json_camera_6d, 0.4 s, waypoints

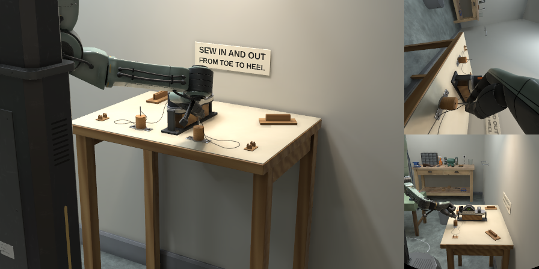R -13 -64 1701, 41 43 81, -72 -39 57, 0, tips 19 46 149, 22 64 151, 8 53 81, -13 49 72. Base. Camera 1380, 1 -95 -33
{"arm": {"position": [-0.013, -0.064, 1.701], "rotation": [-0.557, 0.817, -0.147, -0.721, -0.388, 0.574], "gripper": 0.000, "thumb": [0.019, 0.046, 0.149], "index": [0.022, 0.064, 0.151], "middle": [0.008, 0.053, 0.081], "ring": [-0.013, 0.049, 0.072]}, "base": [0.000, 0.000, 0.000]}

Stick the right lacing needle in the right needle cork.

{"arm": {"position": [-0.012, -0.064, 1.702], "rotation": [-0.570, 0.805, -0.165, -0.718, -0.390, 0.576], "gripper": 0.000, "thumb": [0.020, 0.053, 0.147], "index": [0.024, 0.058, 0.149], "middle": [0.008, 0.053, 0.081], "ring": [-0.013, 0.049, 0.072]}, "base": [0.000, 0.000, 0.000]}
